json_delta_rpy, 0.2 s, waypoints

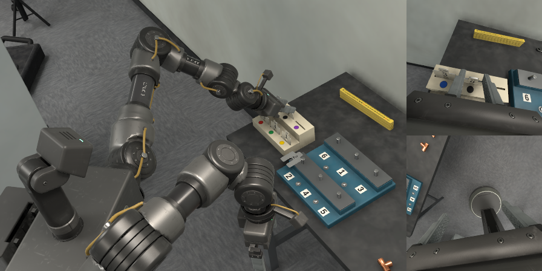R 448 89 340, 0 0 -100, 0 -100 0, 110. L 359 775 107, 53 54 -65, 71 -71 -1, 36. Camera 683 -555 1349, -32 65 -69, 95 27 -18

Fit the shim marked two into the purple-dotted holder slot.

{"right": {"position": {"x": -0.2, "y": -0.3, "z": 0.2}}, "left": {"position": {"x": 0.3, "y": 0.2, "z": 1.0}, "rotation": {"roll": -0.4, "pitch": -0.4, "yaw": 0.0}}}
